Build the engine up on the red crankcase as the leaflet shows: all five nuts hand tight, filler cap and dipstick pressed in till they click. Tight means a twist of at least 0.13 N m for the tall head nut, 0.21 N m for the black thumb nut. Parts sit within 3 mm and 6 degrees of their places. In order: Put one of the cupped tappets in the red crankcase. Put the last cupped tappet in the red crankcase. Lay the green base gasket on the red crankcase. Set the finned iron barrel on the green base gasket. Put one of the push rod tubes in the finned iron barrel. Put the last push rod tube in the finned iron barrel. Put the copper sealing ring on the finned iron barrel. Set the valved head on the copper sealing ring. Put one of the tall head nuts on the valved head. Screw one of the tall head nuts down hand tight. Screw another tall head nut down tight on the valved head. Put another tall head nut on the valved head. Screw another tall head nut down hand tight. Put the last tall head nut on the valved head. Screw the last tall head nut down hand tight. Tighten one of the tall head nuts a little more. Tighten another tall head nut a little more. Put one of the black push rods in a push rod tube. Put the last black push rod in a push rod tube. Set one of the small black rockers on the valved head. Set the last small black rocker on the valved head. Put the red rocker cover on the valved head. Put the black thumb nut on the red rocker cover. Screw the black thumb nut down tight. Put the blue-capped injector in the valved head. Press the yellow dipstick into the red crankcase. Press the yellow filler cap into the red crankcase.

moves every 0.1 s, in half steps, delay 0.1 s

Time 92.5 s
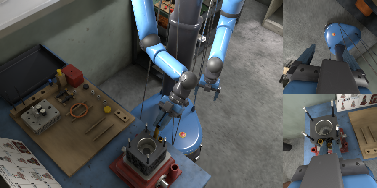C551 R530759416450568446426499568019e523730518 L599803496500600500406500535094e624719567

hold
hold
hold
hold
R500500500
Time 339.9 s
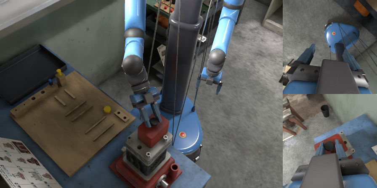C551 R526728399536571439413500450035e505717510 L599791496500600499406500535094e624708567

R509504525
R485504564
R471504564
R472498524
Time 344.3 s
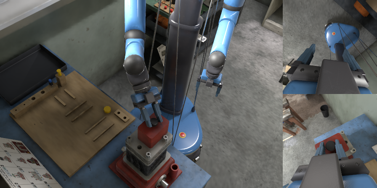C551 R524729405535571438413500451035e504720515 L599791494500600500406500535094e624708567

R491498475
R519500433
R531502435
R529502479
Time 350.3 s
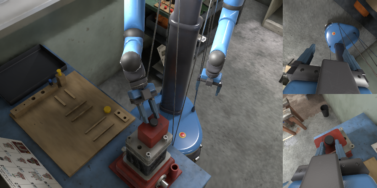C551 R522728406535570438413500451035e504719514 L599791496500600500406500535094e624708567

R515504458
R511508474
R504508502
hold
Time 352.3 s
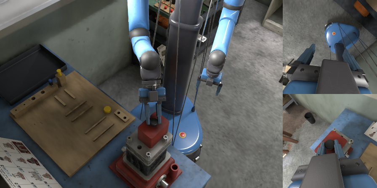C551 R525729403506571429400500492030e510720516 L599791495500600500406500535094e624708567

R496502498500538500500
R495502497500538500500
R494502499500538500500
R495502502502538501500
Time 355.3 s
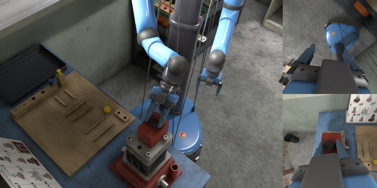C551 R524730403464570438414500550042e520716509 L599791495500600500406500535094e624708567

hold
R501496503
R510480516
R515466532
R492476550504502497500
R462494561506502497488
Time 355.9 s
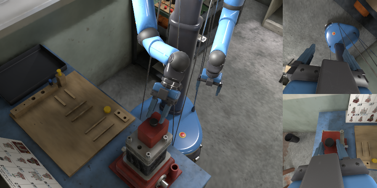C551 R525725407465571439414500550042e519717512 L599791495500600500406500535094e624708567

R435514565507504495500
R418526566509504491500
R412530565511504492500
R412530565510504494500
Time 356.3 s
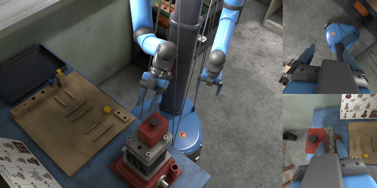C551 R511728421467576444415502552038e511723524 L599791495500600500406500535094e624708567

R417530565510504494500
R418528566510504494500
R416528567510504494500
R414530566510504494500
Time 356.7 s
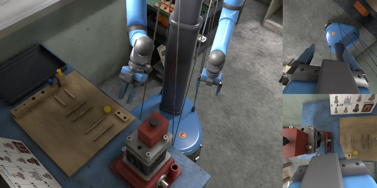C551 R491735435470581451416502554030e505726536 L599791495500600500406500535094e624708567

R417532565510504494500
R417532565510504494500
R417532565510504494500
R417534565510506494500
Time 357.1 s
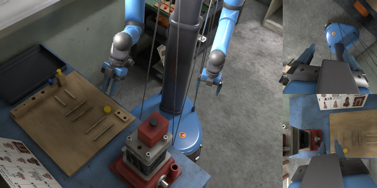C551 R472742450473586458418502557030e503727545 L599791495500600500406500535094e624708567

R418536563510504494500
R418536563511504492500
R419536564511504492500
R419538564510504494500
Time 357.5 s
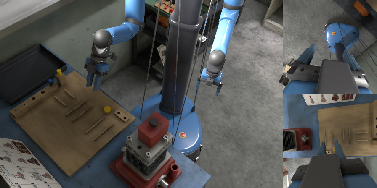C551 R456749462476590464419502559030e503727548 L599791495500600500406500535094e624708567

R419540564510504494500
R419540564510504494500
R419542564510504494500
R419542561512504495500
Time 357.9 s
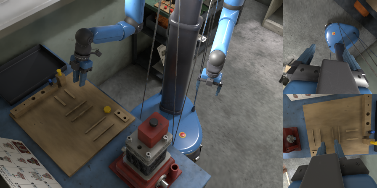C551 R438758475481594471421503561030e502727548 L599791495500600500406500535094e624708567

R419542561512504495500
R420542562510506494500
R420544562510506494500
R419544561510504494500
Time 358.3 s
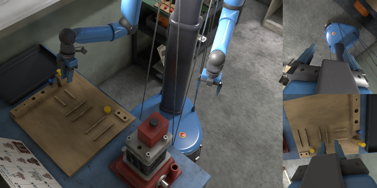C551 R418768491486597480423502564030e492726544 L599791495500600500406500535094e624708567

R419542561512504495500
R420542562512504495500
R421544561510504494500
R426544556510502494500
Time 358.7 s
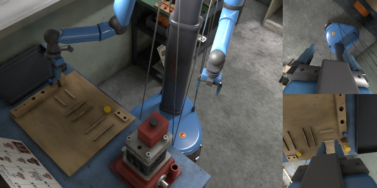C551 R402777502490599486425501566030e482724542 L599791495500600500406500535094e624708567

R445544541509502496500
R468544522
R486534509
R497518501
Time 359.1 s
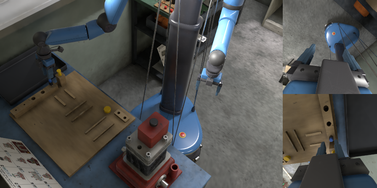C551 R390787511494599492426501567030e470719540 L599791495500600500406500535094e624708567

R501508498
R501506498
hold
hold
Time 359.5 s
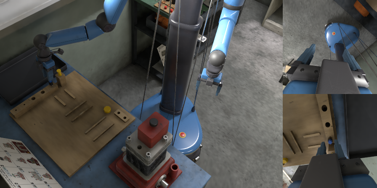C551 R390790512493599492426500567030e469719540 L599791495500600500406500535094e624708567

R500500500
hold
R500500500
hold
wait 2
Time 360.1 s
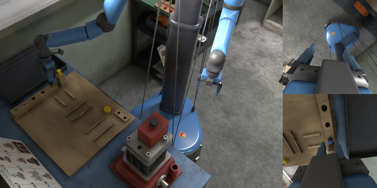C551 R390791512493599492426500567030e469719540 L599791495500600500406500535094e624708567

hold
hold
R498498499
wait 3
R500516500
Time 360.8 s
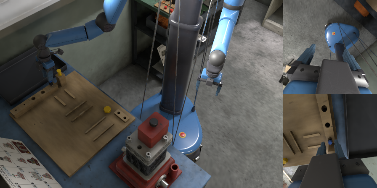C551 R389791511493599492426500567030e469719540 L599791495500600500406500535094e624708567

R500532500
R500534500501500498500
R500526500
R500514500
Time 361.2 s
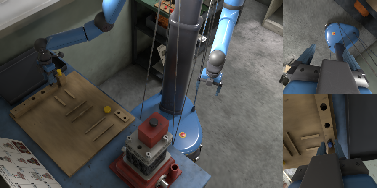C551 R389797511494600492426500567030e467718539 L599791495500600500406500535094e624708567

hold
hold
R500500500500500500470
hold
R500500500
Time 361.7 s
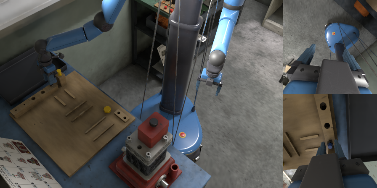C551 R389798511494600492426500567029e466718539 L599791495500600500406500535094e624708567

hold
hold
hold
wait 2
R500470500
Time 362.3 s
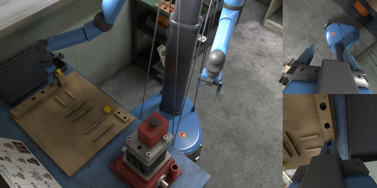C551 R389798511494600492426500567013e467718539 L599791495500600500406500535094e624708567

R504440497
R515426483
R531426466
R548426451
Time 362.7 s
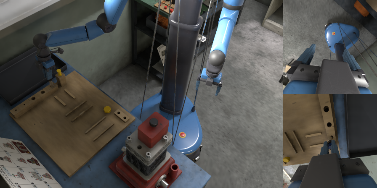C551 R392786509493599493426500567013e470719540 L599791495500600500406500535094e624708567

R555428441
R560430437
R560432437500500500500
R558432436497500501500
